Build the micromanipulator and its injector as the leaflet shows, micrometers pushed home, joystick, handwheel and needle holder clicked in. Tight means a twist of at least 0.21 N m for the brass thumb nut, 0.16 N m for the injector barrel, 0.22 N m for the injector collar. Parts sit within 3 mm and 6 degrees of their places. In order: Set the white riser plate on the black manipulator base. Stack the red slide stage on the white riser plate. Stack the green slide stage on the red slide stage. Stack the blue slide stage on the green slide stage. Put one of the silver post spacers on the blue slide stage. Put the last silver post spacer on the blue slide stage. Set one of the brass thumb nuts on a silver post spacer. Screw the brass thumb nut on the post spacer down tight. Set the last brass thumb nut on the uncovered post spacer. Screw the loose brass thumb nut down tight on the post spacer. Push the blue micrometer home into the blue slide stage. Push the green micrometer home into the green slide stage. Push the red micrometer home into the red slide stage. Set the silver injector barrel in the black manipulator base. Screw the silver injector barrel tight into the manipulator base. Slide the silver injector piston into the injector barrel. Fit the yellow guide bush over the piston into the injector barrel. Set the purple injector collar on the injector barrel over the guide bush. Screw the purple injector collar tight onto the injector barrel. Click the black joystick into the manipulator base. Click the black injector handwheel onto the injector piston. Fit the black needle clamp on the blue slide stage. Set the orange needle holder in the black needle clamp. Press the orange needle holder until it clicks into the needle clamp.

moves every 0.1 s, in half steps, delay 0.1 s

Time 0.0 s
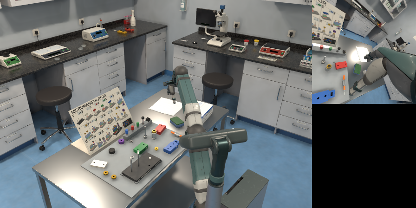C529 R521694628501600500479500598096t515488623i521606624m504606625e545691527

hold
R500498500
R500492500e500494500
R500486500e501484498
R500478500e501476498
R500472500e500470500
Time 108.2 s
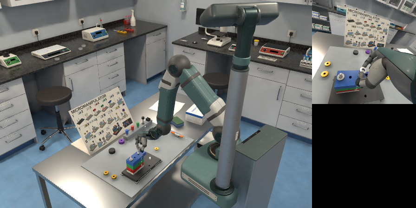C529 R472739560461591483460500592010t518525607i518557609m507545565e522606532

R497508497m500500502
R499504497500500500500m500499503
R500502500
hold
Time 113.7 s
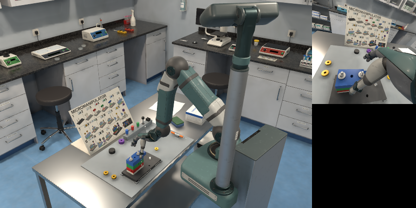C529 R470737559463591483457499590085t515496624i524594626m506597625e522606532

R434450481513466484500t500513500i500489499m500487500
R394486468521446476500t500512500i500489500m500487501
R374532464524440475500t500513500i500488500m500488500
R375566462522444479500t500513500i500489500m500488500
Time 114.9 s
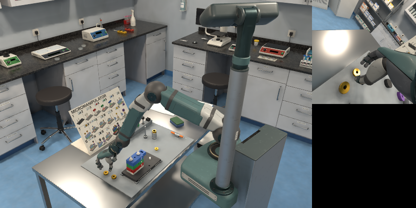C529 R428763547500600500407500537040t516520624i524574625m506575625e497634524

R500506500i500501500
hold
hold
R502514501
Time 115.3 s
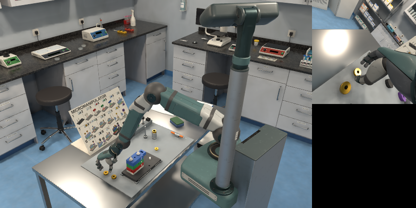C529 R428763547500600500407500536040t515519624i524575625m506575625e497634524

R502528501
R502530501
R500522500
R500512500
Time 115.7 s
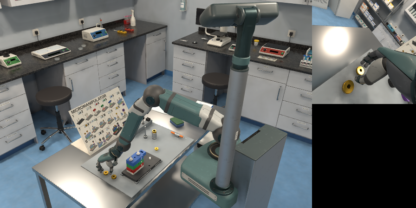C529 R428768547500600500407500537040t515519624i524575625m506575625e496638524

hold
hold
R502500501
Rt500505500i500495500m500495500
hold
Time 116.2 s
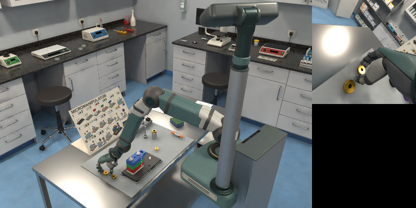C529 R428769547500600500407500537036t516522625i524572625m506572625e496639524

Rt500505500i500495500m500495500
Rt500504500i500495500m500495500
Rt499504500i500495500m500495500
Rt499504500i500495500m500495500
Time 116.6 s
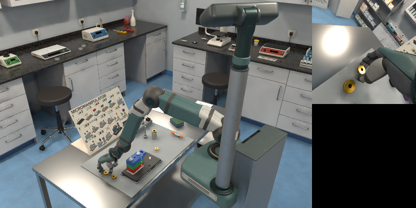C529 R428769547500600500407500537026t515526625i524567625m506567625e496639524

Rt500505500i500495500m500495500
Rt500501500i500497500m500499500
Rt501508498i499497499m500497498
Rt501516495i499493497m500493496
R500496500t502522493i498490497m500490496
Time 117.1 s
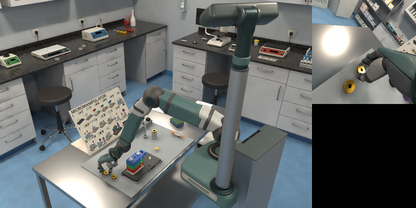C529 R428769547500600500407500537020t515529624i524564625m506564625e496639524

R504476500t502520493
R513454499t502520493i498490497m500490496
R537430500498504499500t501516495i499491497m500491497
R561414500498506499500t501514496i499492497
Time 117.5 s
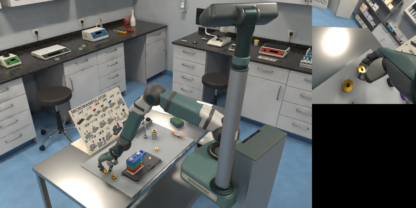C529 R432761547500600500407500538019t515530624i524564625m507564625e499630524

R580406501500506500500i499492498m499492497
R591406501501506498500t501517495m499491497
R596410499499508497500t502519494i499491497m499490496
R598416500499508497500t502520494i498490497m500489496
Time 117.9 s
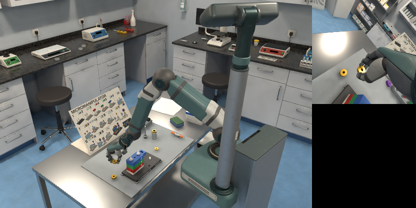C529 R447744547499600500409499541019t515530624i524564625m506564625e512609522

R589438501501508498500
R573462503501508498500
R544488503
R516504503
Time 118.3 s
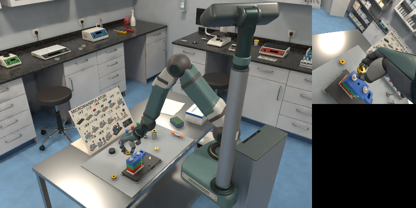C529 R463732546499600500411499546019t515530624i524563625m506564625e523599520

R502510501t501517495i499492498m499491497
R499508502t501514496i499494498m499493497
R500506500
Ri499493498
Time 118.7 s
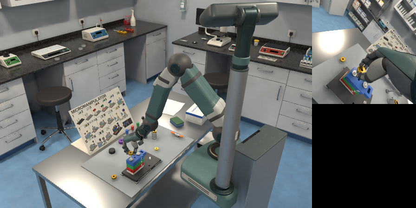C529 R464734547500600500411500546020t515529624i524564625m506564625e522600521

hold
hold
R502508501500500500500
R501516498
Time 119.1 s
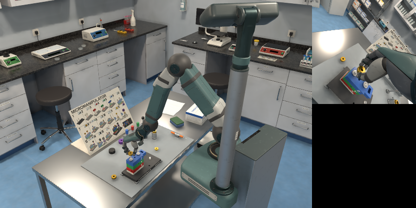C529 R464734546500600500411500546020t515529624i524564625m506564625e521601521

R500518500
R500514500
hold
hold
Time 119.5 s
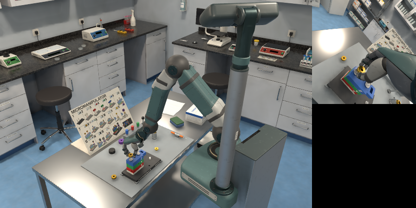C529 R464738546500600500411500546020t515529624i524564625m506564625e519603522

R500500500
hold
hold
R500506500
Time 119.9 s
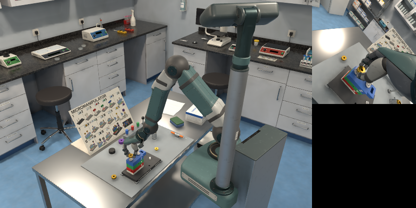C529 R464738546500600500411500546020t515529624i524564625m506564625e519603522

R500512500
R500514500
R500510500
R500506500
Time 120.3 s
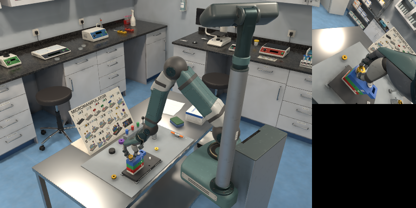C529 R464740546500600500411500546019t515529624i524564625m506564625e518604523

Rt501516495i499492498m500492497
R502506501500500500500t501518494i499491497m500491496
Rt501520493i498490497m500490496
Ri498491497
Rt501515496i499493498m500493498
Rt500505499i500498499m500497499
Rt500499500i500501500m500501500
Rt500497500i500503500m500503500
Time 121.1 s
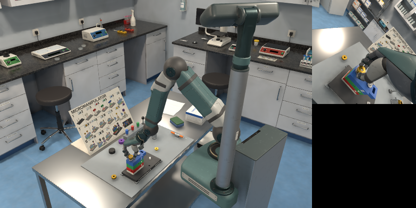C529 R464740546500600500411499546022t515528624i524565625m506565625e518605523

Rt500495500i500505500m500505500
R500502500t500483500i500517500m500517500
Rt500475500i500527500m500524500
Rt500480500i500521500m500521500
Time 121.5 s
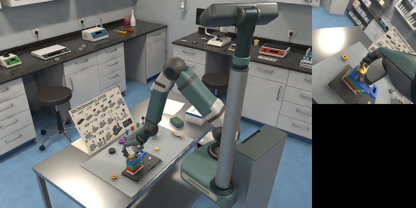C529 R464741546500600500411500546053t515513625i524581626m506581625e517605523

Rm500511500
hold
hold
hold
R497500501
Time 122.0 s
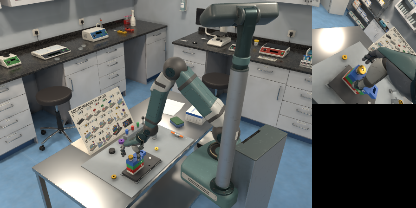C529 R464741546500600500411500546075t515502624i524592625m506592625e517605523

R480498511
R459498520
R446498505500496500500
R444500489500492500500
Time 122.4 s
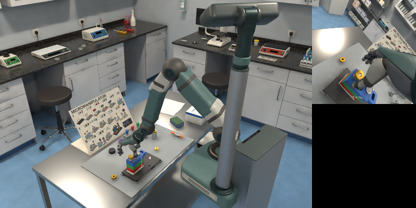C529 R457741548500600500411500545076t515501624i524592625m506592625e515607523

R447500502500496500500
R456498527500502500500
R482500549500508500500t498506501
R512500553502510501500t495507501
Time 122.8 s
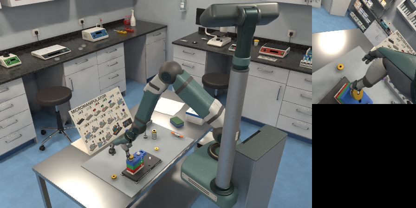C529 R449741552500600500411501546075t522501625i524592625m506592625e513610524

R541500532502508501500t492503500
R552500505500506500500t495500499
R540500471500500500500
R518502451500492500500t500495499
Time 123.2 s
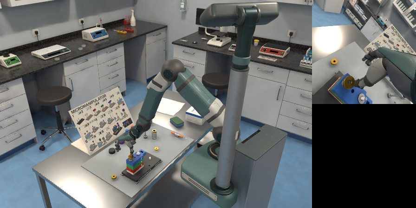C529 R457741554500600500413500549071t511506624i524592625m506592625e516608526

R486500451500488500500t503496500
R461500464500490500500t507497501
R449500498t509501501
R452500527500502500500t507505501
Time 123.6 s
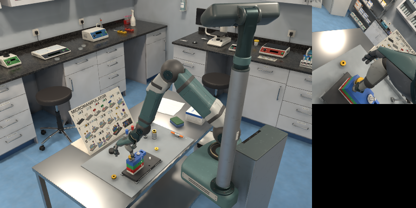C529 R452741547500600500410500543081t516496624i524592625m506592625e513609522

R481500551500508500500t502507501
R512498555499510502500t498507501
R540500534502510501500t493504500
R552500505t492499500
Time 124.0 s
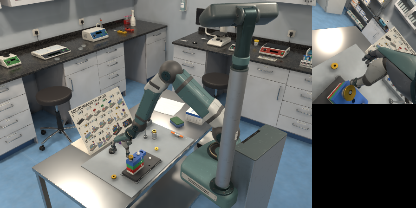C529 R454741557500600500413500550068t518509625i524592625m506592625e515609526

R542502472500498500500t493496499
R521502450500492500500t497492499
R487502449500490500500t501491499
R461500464500490500500t505494500
